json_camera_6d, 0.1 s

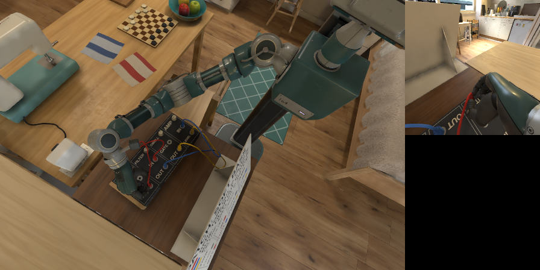R -188 177 669, 46 34 82, -1 92 -38, 2, tips 18 34 107, 19 58 108, 6 44 74, -10 40 66, -22 39 60. Base. Camera 796, 13 -37 -92
{"arm": {"position": [-0.188, 0.177, 0.669], "rotation": [0.886, -0.164, -0.433, -0.014, 0.925, -0.380], "gripper": 0.002, "thumb": [0.018, 0.034, 0.107], "index": [0.019, 0.058, 0.108], "middle": [0.006, 0.044, 0.074], "ring": [-0.010, 0.040, 0.066], "little": [-0.022, 0.039, 0.060]}, "base": [0.000, 0.000, 0.000]}

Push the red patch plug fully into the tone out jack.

{"arm": {"position": [-0.188, 0.177, 0.670], "rotation": [0.887, -0.164, -0.431, -0.014, 0.925, -0.380], "gripper": 0.002, "thumb": [0.018, 0.032, 0.106], "index": [0.019, 0.054, 0.108], "middle": [0.006, 0.044, 0.074], "ring": [-0.010, 0.040, 0.066], "little": [-0.022, 0.039, 0.060]}, "base": [0.000, 0.000, 0.000]}
